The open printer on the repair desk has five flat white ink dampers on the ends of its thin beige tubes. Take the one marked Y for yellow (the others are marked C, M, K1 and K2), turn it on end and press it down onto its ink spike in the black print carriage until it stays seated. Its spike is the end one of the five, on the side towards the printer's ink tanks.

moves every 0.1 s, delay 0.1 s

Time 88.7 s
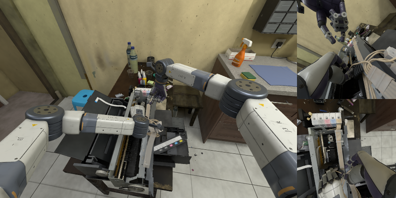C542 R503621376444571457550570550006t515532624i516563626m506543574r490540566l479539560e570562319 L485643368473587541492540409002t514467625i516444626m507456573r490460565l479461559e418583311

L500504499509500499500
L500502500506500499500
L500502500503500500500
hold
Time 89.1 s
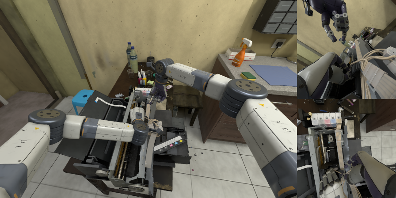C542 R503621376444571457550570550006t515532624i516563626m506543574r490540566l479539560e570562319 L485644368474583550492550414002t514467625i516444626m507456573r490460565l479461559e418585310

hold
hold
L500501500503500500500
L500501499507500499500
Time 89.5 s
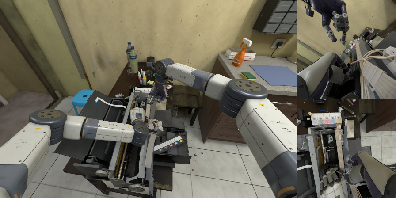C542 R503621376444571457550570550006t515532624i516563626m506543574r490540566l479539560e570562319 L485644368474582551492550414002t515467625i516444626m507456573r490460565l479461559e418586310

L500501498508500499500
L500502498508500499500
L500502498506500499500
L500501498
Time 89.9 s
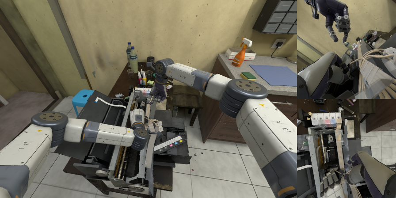C542 R503621376444571457550570550006t515532624i516563626m506543574r490540566l479539560e571562319 L485644368475577559493559420001t515467625i516445626m507456573r490460565l479461559e419589309

L500500498501500500500
L500500498
L500500498
L500500498
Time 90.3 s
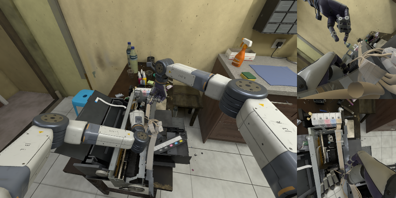C542 R503621376444571457550570550006t515532624i516563626m506543574r490540566l479539560e571562319 L485644367475576560493561421000t515466624i516446626m507456573r490460565l479461559e419589309

L500500498
hold
L500500499
hold
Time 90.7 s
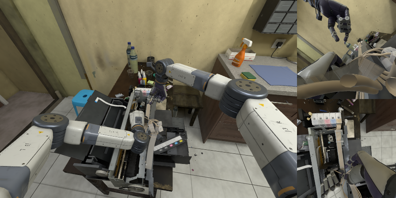C542 R503621376444571457550570550006t515532624i516563626m506543574r490540566l479539560e571562319 L485644366475576560493561421000t515465624i516446626m507456573r490460565l479461559e419589309

hold
hold
L500502500499499501500t501496499i501505498
L499503500497498502500t501493498i502508497m500500498r500499498l500500499e505497503
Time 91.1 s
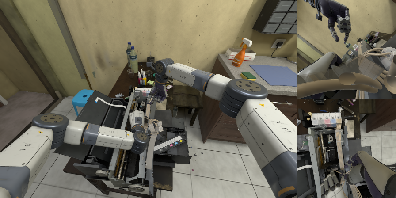C542 R503621376444571457550570550006t515532624i516563626m506543574r490540566l479539560e571562319 L485644366475576560493561421000t515465624i516446626m507456573r490460565l479461559e419589309

L499503501495497503500m500500497r500500497l500500498
L499503501494498504500
L499504501492498504500m500500497r500499498l500499498
L499505501491498504500r500499498
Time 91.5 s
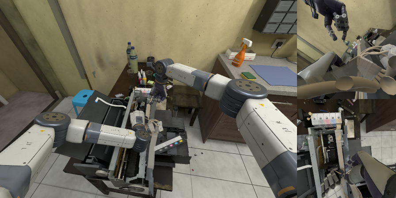C542 R503621376444571457550570550006t515532624i516563626m506543574r490540566l479539560e570562319 L484645366470579554493555417000t516462624i518449625m507456570r490460563l478461557e421588310

L500504501491498503500t500494498i500506498l501499498
L500504501492499502500t500493498i500507497m500500498r500499498
L499504500495500501500t501493498i501509497
Lt501492498i502511496l500500499
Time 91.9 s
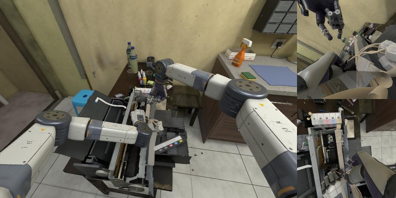C542 R503621376444571457550570550006t515532624i516563626m506543574r490540566l479539560e570562319 L484646366466583544493545411000t515460623i517449625m507456568r490459560l479459555e421587311

Lt501492497i502512495
Lt501491497i502513495
Lt502490496i503514494
Lt502489496i503515494
L499504501499500500500t502488495i503516493
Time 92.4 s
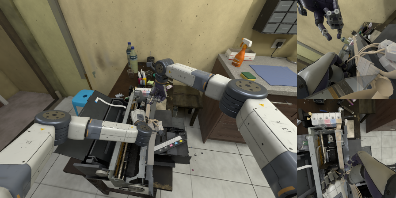C542 R503621376444571457550570550006t515532624i516563626m506543574r490540566l479539560e570562319 L484646366466583544492544411000t515459623i518449625m507456567r490458560l479459554e421587311

L501505501498500500500t501488495i500517492
L501507501t501487494i500517491
L500508501498500501500t503486494i503518491r500500499
L500509501t503485493i503519490m500499499
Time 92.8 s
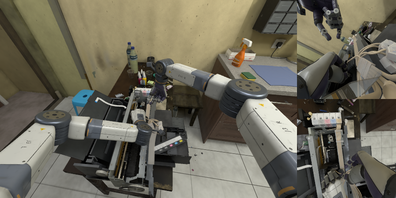C542 R503621376444571457550570550006t515532624i516563626m506543574r490540566l479539560e570562319 L484647367466583543493543410000t514458622i518449625m507456567r490458560l479459554e422587311

L498510501498500500500t504484494i503521490l500500499
Lt501506503i498497501m500500502r500501502l500500501
L496509500t502502503m500501508r500502507l500501506
Lt502501502
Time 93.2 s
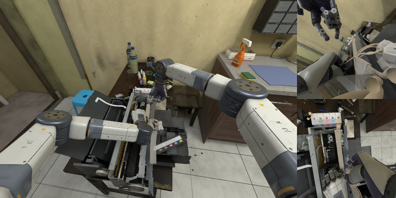C542 R503621376444571457550570551006t515532624i516563626m506543574r490540566l479539560e570562319 L485647367466584542492542410000t513457622i517449625m507456567r490458559l478460554e422587311

Lt502498500i501505499
Lt502485494i503518493m500500499r500499499l501500499
Lt504475487i506529485m500500497r500500497
L496509501t505471485i507533481l501500497
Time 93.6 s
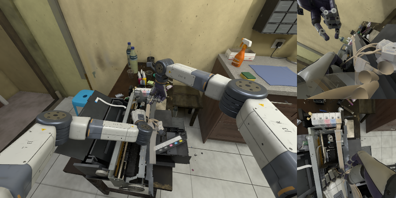C542 R503621376444571457550570550006t515532624i516563626m506543574r490540566l479539560e570562319 L485647367466584543492543410000t514458623i516447626m507457573r490460565l479461559e422587311

L496511501t505476487i507530483m500500497r500500497
L496514500t506477488i507531483m500500497r500500497l500500498
L497514500498500500500t506476487i507531482m500500497l500500498
L497514500t507476487i507532481m500500497r500500497l500500498
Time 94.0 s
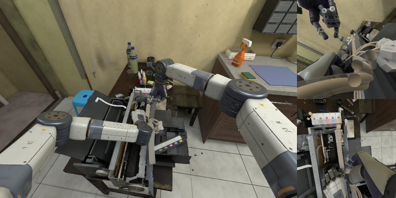C542 R503621376444571457550570550006t515532624i516563626m506543574r490540566l479539560e570562319 L485648367466584543492543410000t512454622i516448626m507457570r491460562l479460556e422588311

L498514500m500500497l500499498
L498515500m500500497r500499497l500499498
Lm500500497l500499498
Ll500499498
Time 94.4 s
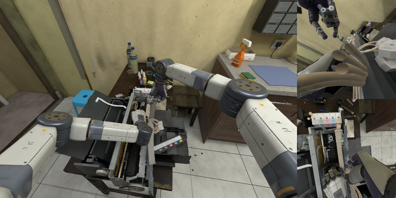C542 R503621376444571458550570551006t515532624i516563626m506543574r490540566l479539560e570562320 L485649368466584543492543410000t512454621i516447626m507456565r491460558l479459553e422589311

Lm500499498r499499499
Lr499499499l500499499
Lm500499499
Lr500499499
L498515500
L497516500495499501500r500498499e503501501
L497518500494499502500
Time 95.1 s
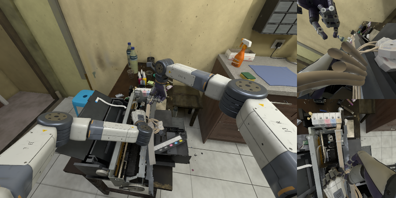C542 R503621376444571458550570551006t515532624i516563626m506543574r490540566l479539560e570562320 L485649368466583543492543410000t512454621i516447626m507455563r490458556l478458551e423588312

hold
L497518500
hold
hold
hold
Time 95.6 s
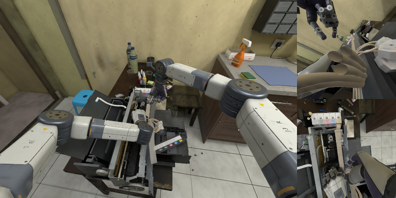C542 R503621376444571458550570551006t515532624i516563626m506543574r490540566l479539560e570562320 L485649368464584542492542409000t512453621i516447626m507455563r490457556l478458551e423587312

L497511500496500500500
L498504501496500499500
L498499501497500499500
L498495500
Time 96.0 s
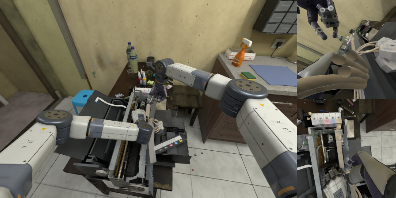C542 R503621376444571457550570550006t515532624i516563626m506543574r490540566l479539560e571562319 L485648367465585540492540409000t512454621i517447626m507455563r490457556l478458551e422587311

L499492500
L499492500t507475487i507533481
L500495500
hold
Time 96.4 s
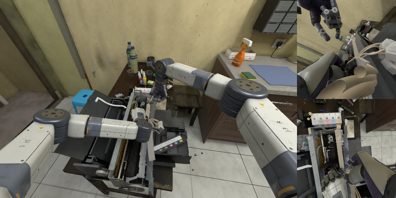C542 R503621376444571457550570550006t515532624i516563626m506543574r490540566l479539560e571562319 L484645367465585539492539408000t510454621i517450625m507455563r490457556l478458551e421586311

hold
hold
Lt507481491i505523488m500499498r500499498l500499498
Rt500499500 Lt506490495i503515493m500499497
R503498499 L500498500t505499499i502506498
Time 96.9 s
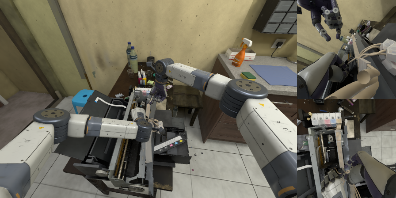C542 R503621376444571457550570550006t515532624i516563626m506543574r490540566l479539560e571562319 L484645367465585539492539408000t510455622i517450625m507454561r490456554l478457550e421586311

R506496499t500497500i500502500 L500494500499500500500t504503500i502501500m500500499
R513490498t500497500i499503500 L500488500498501499500t503502500m500501503r500501502l501501502e495490502
R519485495t500498500i499502500 L500482499497501498500m500501505r500502504l501502503e492487502
R524481494t500496500i499505500 L499476497496502496500t501501500i501500500m500501505e487484501
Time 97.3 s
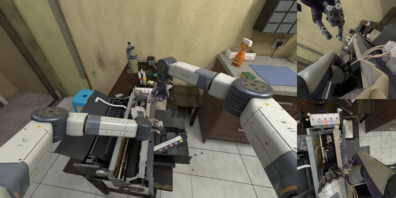C542 R508618375444571458550570550011t515529624i515565626m506543574r490540566l479539560e576560318 L484641366467587537492537407000t513460622i519449626m507455563r490457556l478458551e420583312

R526481493t500498500i500502500 L497472496495502494500t501503501i500497501m500501506l500501503e481483499
R526480494t500494500i500506500 L493469494495503491500t500514501i498483501m500500506r500500505l501502506
R526480494t500498500i500501500 L489468492494504488500t501510502i498487501m499500506r500501504l500501504
R525480494t500493500i500507500 L486468491494504487500t500514501i497483500m499500506
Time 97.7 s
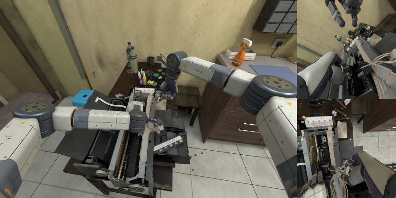C542 R517611373444571458550570550016t515525624i515569626m506543574r490540566l479539560e584557316 L483631364476591533492532406003t514467623i518441627m507456569r490458560l479460556e413578311

R524481494t500499500i500502500 L485470491494504487500t501506500i498493499r500500502l500500502
R519484495t500495500i500505500 L487476492496503490500t501511500i499490499m500500502r500500502e471485486
R514490497 L490483495497502493500i499493499
R508495499 L494491497498501496500r500500502l500500501
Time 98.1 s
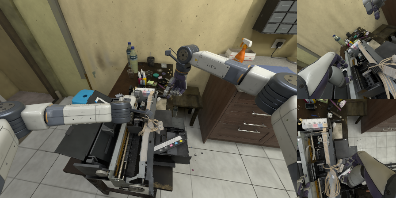C542 R526604371444571458550570551022t515521624i515573626m506543574r490540566l479539560e592554313 L478620361493596528492527404021t515478624i516428626m506456574r490459563l479461558e399572305

Lt500502500i499498500l500500501
R501500500
Lr500501501
Li500501499
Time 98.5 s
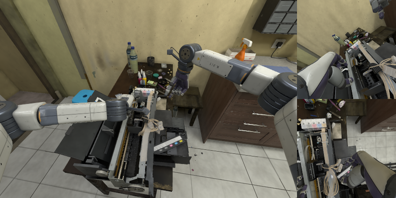C542 R527603370444571457550570550025t515519624i515575626m506543574r490540566l479539560e594553312 L477619360495596526492526404027t515482624i515424626m506456574r490459565l478461559e396570303

hold
Li500501500
hold
hold
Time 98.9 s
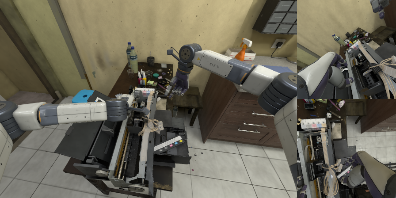C542 R527603370444571457550570550025t515519624i515575626m506543574r490540566l479539560e594553312 L477619360495596526492526404027t515482624i515424626m506456574r490460566l478461559e396570303

hold
hold
hold
hold
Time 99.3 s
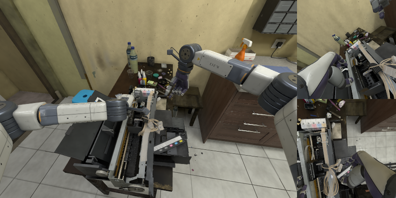C542 R527603370444571457550570550025t515519624i515575626m506543574r490540566l479539560e594553312 L477619360495596526492526404027t515482624i515425626m506456574r490460566l478461559e396570303

done
